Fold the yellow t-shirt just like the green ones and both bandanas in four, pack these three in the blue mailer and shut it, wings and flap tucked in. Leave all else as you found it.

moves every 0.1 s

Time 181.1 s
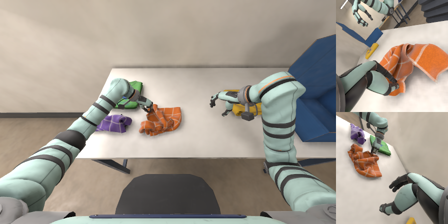C555 R555595324500600500442500582044t512511605i518568606m503568606e600606270 L475632348505600500400505503000t513466603i514455605m505462553e417597288 E500548

L498482507500498501500
L498483511500497501500
L498485513500497501500
L498485516500497501500
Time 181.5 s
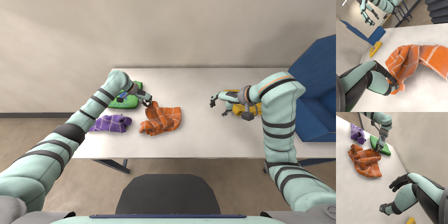C555 R555595324500600500442500582044t512511605i518568606m503568606e600606270 L474626353503600500400503499000t513466603i514455605m505462553e417592292 E500548

L498486520500497501500
L498488523501497501500
L498490525501497502500
L498492526500497502500i507531480
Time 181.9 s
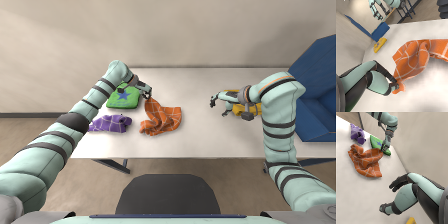C555 R555595324500600500442500582044t512511605i518568606m503568606e600606270 L473621365501600500400501494000t513466603i514455605m505462553e422585299 E500548

L498494524501497501500
L498496520501498501500
L498497515501498501500
L499498507
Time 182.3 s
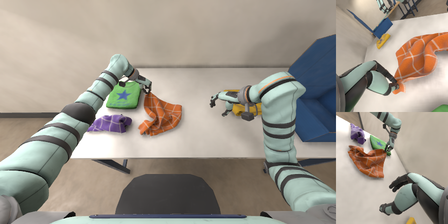C555 R555595324500600500442500582044t512511605i518568606m503568606e600606270 L472619374500600500400500491000t513467604i514455605m505462553e429578304 E500548

hold
hold
hold
hold
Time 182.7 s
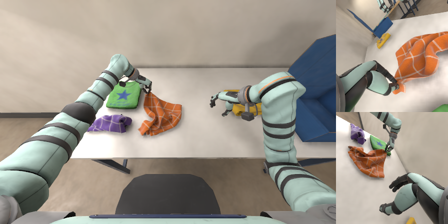C555 R555595324500600500442500582044t512511605i518568606m503568606e600606270 L472620374500600500400500491000t512467604i514456605m505462553e429578304 E500548

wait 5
Ri500501500m500499499
Rt500495501i499506501m500491496
Rt500487500i497514500m500478484 L500498499
Rt501482499i496518498m501473469
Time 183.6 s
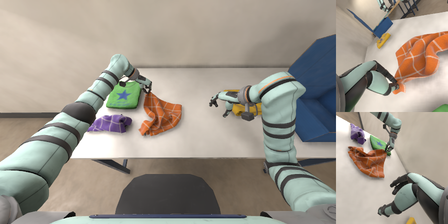C555 R555595324500600500442500582049t512503605i516578606m503551595e600606270 L472620374500600500400500491000t512467604i514456605m505462553e429578304 E500548

Rt500484498i496514498m502481465
Ri498508498m501491475
Rt500496499
Rm500499495
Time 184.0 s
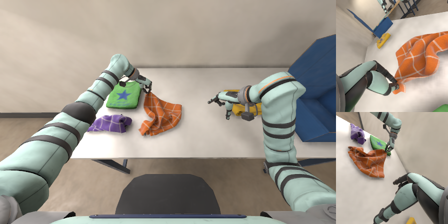C555 R555595324500600500442500582060t512490603i513589604m505537564e600606270 L472620374500600500400500491000t512467604i514456605m505462553e429578304 E500548

hold
R495499499500499500500t500505501i499495501
R487499499500497500500t500511501i499489501
R478499499500496500500t500512501i500489501e487502510
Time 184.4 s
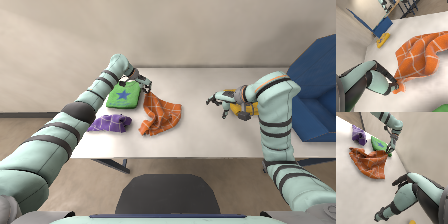C555 R552595324500600500440500580048t513497605i512581605m505537562e599606271 L472620374500600500400500491000t512467604i514456605m505462553e429578304 E500548

R471501499500495500500t500512500i500488500e481504512
R465502499500493500500t500511500i500487500e477504513
R461503499500492500500t500511500i500488500e473505513
R459504498501492500500t500505500i500495500e469506511
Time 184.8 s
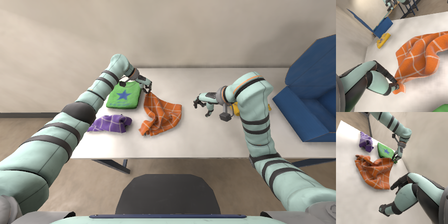C555 R536597324500600500432501573028t513511605i513566605m505537562e590607276 L472620374500600500400500491000t512467604i514456605m505462553e429578304 E500548

R459505498501492500500t501516498i502486498m500500498e467507508
R459506499500492501500t500501500i500498500m500500501e466507506
R460507499500492501500t500501500i500497500m500500501e466507504
R460507498500491500500t499496501i499505501e472503504
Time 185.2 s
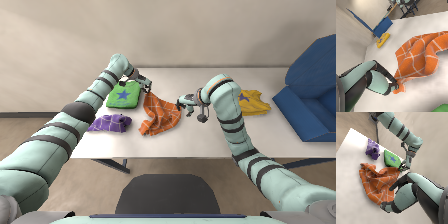C555 R518600324500600499423501564021t513515604i513561605m505536562e576610279 L473620374500600500400500491000t512467604i514456605m505462553e430578304 E500548

R460507498501491501500t500499500e480498506
R461508499501492501500e485497507
R462510499500492501500e489494511
R462511499500492501500e493490513
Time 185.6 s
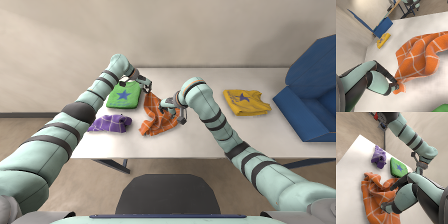C555 R500605324501600499416501554023t513515604i513564606m505537562e569608284 L473619374500600500400500491000t512467604i514456605m505462553e430578304 E500548

R462512499500492501500e494488514
R463513499500491501500e494487515
R463515500501491501500e492486515
R465516500501492501500e492486514
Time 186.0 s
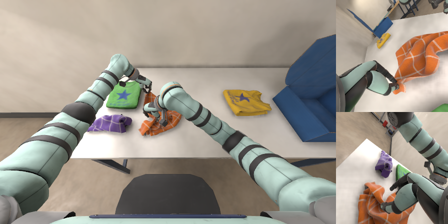C555 R483612324501600500409501542023t513515604i513564606m505537562e565602290 L473620374500600500400500491000t512467604i514456605m505462553e430578304 E500548

R469515500500493502500e492485514
R474513500500494502500e493485513
R480510500500495501500e494486511
R488506500500497501500e496490508
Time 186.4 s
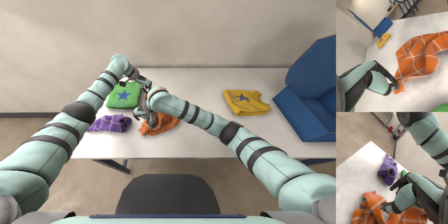C555 R472618324501600500406501534023t513515604i513564606m505537562e561595296 L473620374500600500400500491000t512467604i514456605m505462553e430578304 E500548

hold
hold
hold
hold
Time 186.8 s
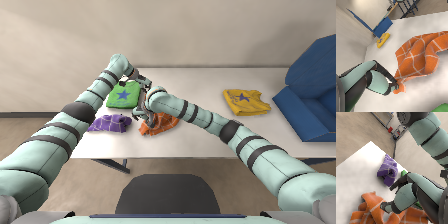C555 R472618324500600500406500534023t513515604i513564606m505537562e561594297 L473620374500600500400500491000t512467604i514456605m505462553e430578304 E500548

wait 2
R502499500
hold
R501498499
hold
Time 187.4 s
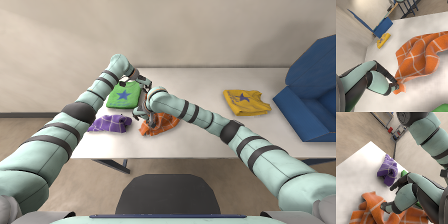C555 R472618324500600500406500534023t513515604i513564606m505537562e562594297 L473620374500600500400500491000t512467604i514456605m505462553e430578304 E500548

L500498499
L500500502500497500500
L501502506500492500500
L501504510500487500500
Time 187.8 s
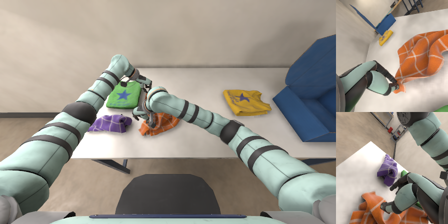C555 R472618324500600500406500534023t513515604i513564606m505537562e562594297 L473621376500600500402500482000t512467604i514456605m505462553e430578304 E500548

L502506514500484500500
L502507515500482500500
L502507515501481501500
L502507516501481501500
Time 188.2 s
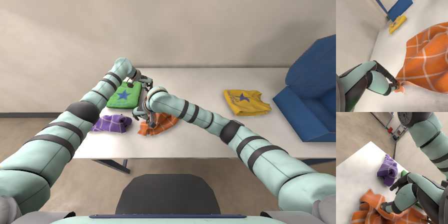C555 R472618324500600500406500534023t513515604i513564606m505537562e562594297 L473625383500600500410500456000t512467604i514456604m505462553e433578305 E500548

L501507516501482500500
L501507515501482500500
L502507515501482500500
L501505512501485500500t506468481
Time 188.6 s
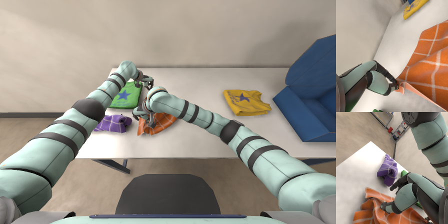C555 R472618324500600500406500534023t513515604i513564606m505537562e562594297 L473629391500600500425500434000t512467604i514456604m505462553e438576306 E500548

L501502507501490500500
L501499502501495501500
hold
L500498498
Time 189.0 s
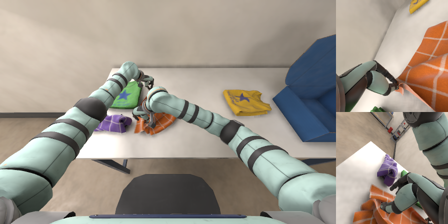C555 R472618324500600500406500534023t513515604i513564606m505537562e562594297 L474630393499600500429500429000t511467604i514456604m505462553e440575307 E500548

L500498498
hold
hold
hold
L501498496
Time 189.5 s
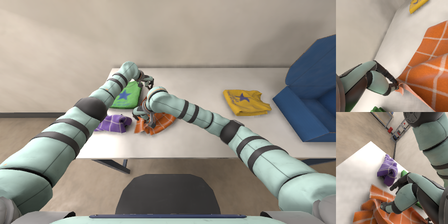C555 R472618324500600500406500534023t513515604i513564606m505537562e562594297 L474630393500600500429500429000t511467604i514456604m505462553e440575307 E500548

L502497496
L501497497
hold
hold
R499498499500503500500
